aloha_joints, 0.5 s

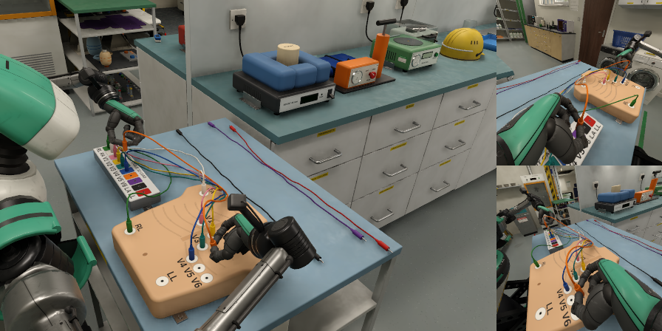R joints 131 92 -99 106 144 -87 -12, 395 -289 956, -53 45 -72, 67 74 -3, 1, tips 17 35 106, 19 58 108, 7 45 63, -10 43 56, -22 42 51. L joints 96 90 -59 131 133 -60 19, 386 143 971, -38 -56 -74, -83 56 1, 1, tips 18 -36 106, 18 -59 107, 7 -45 62, -10 -43 55, -22 -42 50. Torso joints 112. Base. Camera 95 -792 1523, 51 68 -53, 82 -57 5
[1.677, 1.563, -1.029, 2.285, 2.324, -1.040, 0.336, 0.01, 0.018, -0.036, 0.106, 0.018, -0.059, 0.107, 0.007, -0.045, 0.062, -0.010, -0.043, 0.055, -0.022, -0.042, 0.050, 2.293, 1.600, -1.736, 1.852, 2.520, -1.522, -0.205, 0.01, 0.017, 0.035, 0.106, 0.019, 0.058, 0.108, 0.007, 0.045, 0.063, -0.010, 0.043, 0.056, -0.022, 0.042, 0.051, 0.112, 0.000, 0.000, 0.000]

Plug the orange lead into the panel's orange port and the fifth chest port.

[1.535, 1.608, -1.144, 2.292, 2.378, -0.894, 0.100, 0.00, 0.018, -0.044, 0.102, 0.019, -0.051, 0.103, 0.007, -0.045, 0.063, -0.010, -0.042, 0.056, -0.022, -0.042, 0.050, 2.242, 1.672, -1.765, 1.973, 2.563, -1.461, -0.245, 0.00, 0.018, 0.040, 0.104, 0.020, 0.051, 0.104, 0.007, 0.045, 0.063, -0.010, 0.043, 0.055, -0.021, 0.041, 0.051, 0.112, 0.000, 0.000, 0.000]
